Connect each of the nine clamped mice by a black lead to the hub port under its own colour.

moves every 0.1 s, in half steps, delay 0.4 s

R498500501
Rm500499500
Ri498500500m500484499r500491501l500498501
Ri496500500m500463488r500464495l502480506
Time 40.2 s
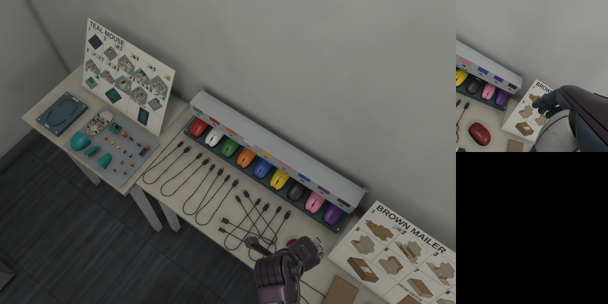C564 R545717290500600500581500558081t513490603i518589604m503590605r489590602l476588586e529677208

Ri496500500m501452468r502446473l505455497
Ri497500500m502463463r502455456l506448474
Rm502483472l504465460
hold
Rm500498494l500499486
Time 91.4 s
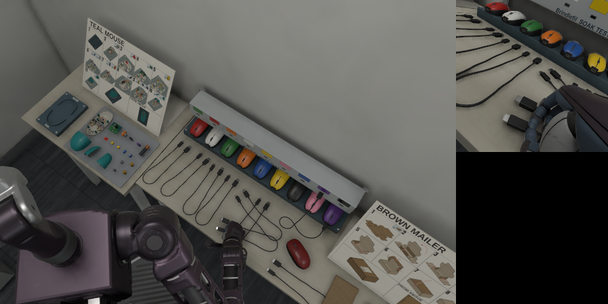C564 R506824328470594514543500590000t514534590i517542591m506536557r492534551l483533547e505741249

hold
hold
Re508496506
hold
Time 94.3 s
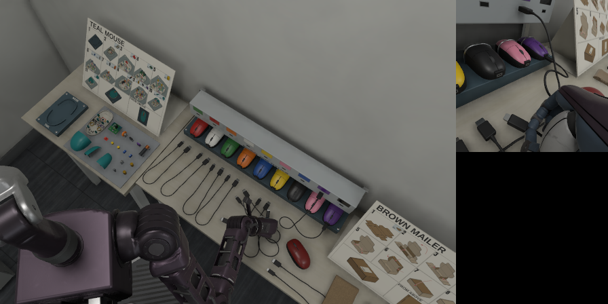C564 R544815338507590543596506472000t514534591i516541591m506537555r492535549l482535544e493757264

R520504527500506500500t501503499m500500501r500500501l500499501
R511502519m500500502
Rr500499502
Rl501500501
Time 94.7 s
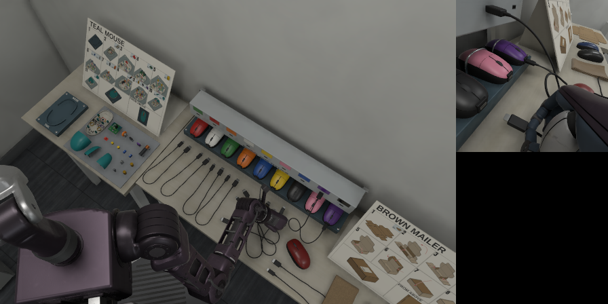C564 R554815342520590539581507442000t514534591i516541591m506537554r492535549l482535544e493763279

R497498499
Rm500499501
R501498502492504507500
R504498505483510519500e512502547
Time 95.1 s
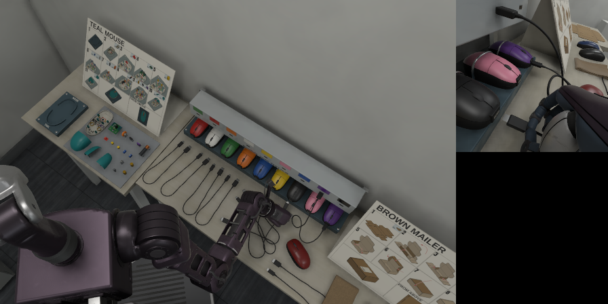C564 R557815345521590539579507440000t514534591i517541591m506537556r492535550l482534545e494764285

R510492511476516528500e470516608
R506496511478514529500e439520634
R496502508486508520500e442512607
hold
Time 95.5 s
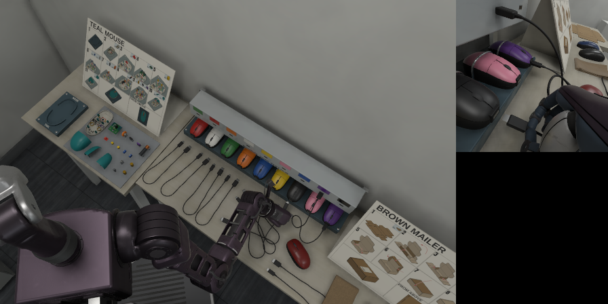C564 R557815345520590537579507439000t514534591i517541591m506537557r492534551l482534546e494764286

R501498502
R503498503
R505498507
hold
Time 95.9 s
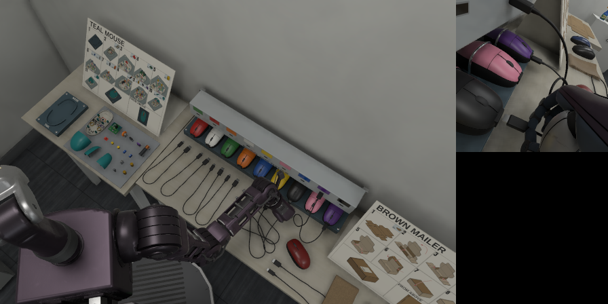C564 R558815347507597525572512432000t514534591i517541591m506536557r492534551l482534546e487766305

R500498506
hold
Rt501503498
Rm500500499
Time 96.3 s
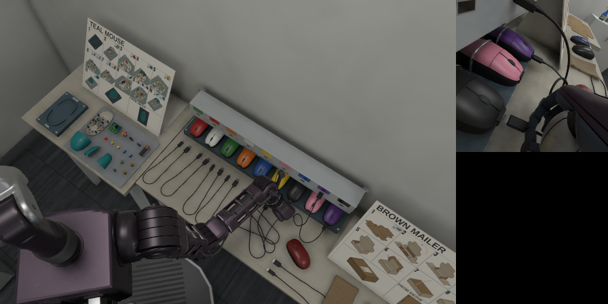C564 R558815347507597524572511432000t514534591i517541591m506536557r492534551l482534546e487766307

R501498504502500499500t501504498i500496498r500501499l500500499
R501498504509496495500m500501498r500501498
R502500506517494488500
R502500506522496484500m500501498
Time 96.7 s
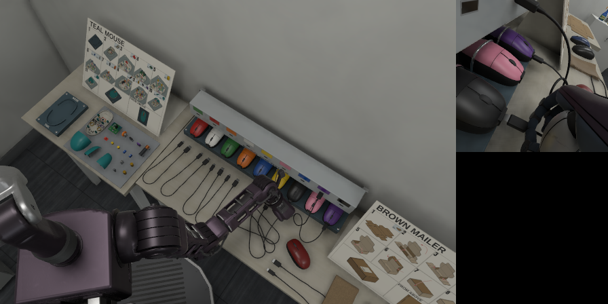C564 R558815347507597523572511431000t514534591i517541591m506536557r492534551l482534546e487766307

R503498509524500483500l500501499
R505498513522504484500
R508498516519504487500
R510496518514504491500
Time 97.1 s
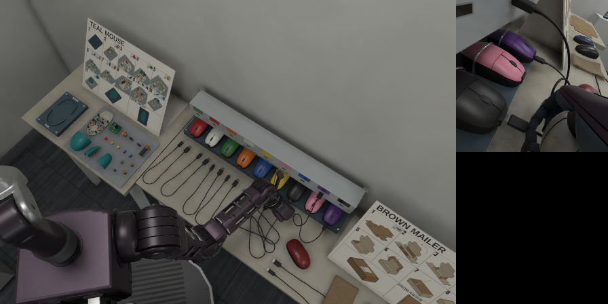C564 R559816347511595530574513434000t514534591i516542591m506537555r492535549l482534545e486766305

R514494521509504495500r499500499
R514494521505504496500
hold
R511494519
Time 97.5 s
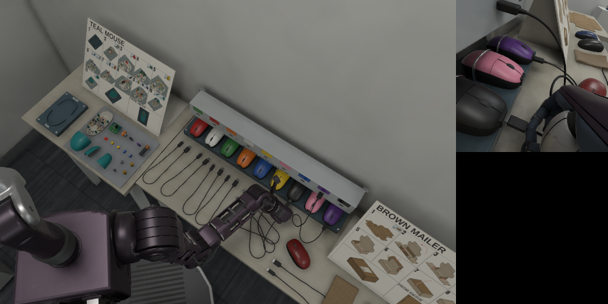C564 R559816348519589541574515434000t514534591i516542591m506538554r492535549l482535544e481767302

hold
hold
R505496507t501503498i501497498m500500501r500500501
R500498500500500500500t500496500i499505500m500499503r500500502l500500501
